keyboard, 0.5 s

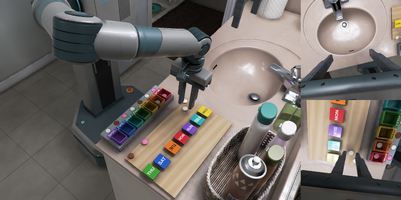R 128 676 600, 0 100 0, -78 0 63, 32. L 355 483 860, 0 100 0, -70 0 -71, 128. Camera 726, 0 74 67, 100 0 0

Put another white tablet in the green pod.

R> f23
